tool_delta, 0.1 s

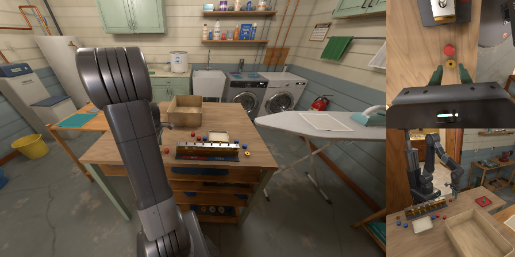R -194 508 535, 0 100 0, -6 0 -100, 39. Base. Camera 1415, 0 58 81, 100 0 0

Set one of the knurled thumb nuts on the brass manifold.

R501500504500500500500 B500500500
